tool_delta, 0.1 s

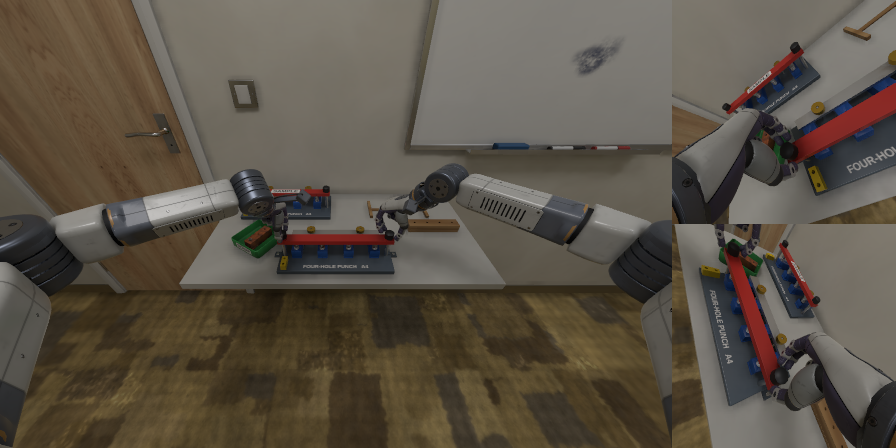R 157 432 511, 0 100 0, -68 0 74, 35, tips 15 22 124, 23 72 125, 6 72 126, -10 41 65, -22 39 59. L -160 433 511, 0 100 0, 4 0 -100, 34, tips 15 -22 125, 24 -71 126, 7 -71 125, -10 -40 66, -22 -39 60. Base. Head 0 38. Camera 527, 0 62 79, 100 0 0

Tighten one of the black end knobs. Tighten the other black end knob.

R499501501499499458501t500500500i500501500m500500500r500500500l500500500 L500499501500500458499t500500500i500500500m500500500r500499500l500500500 B500500500
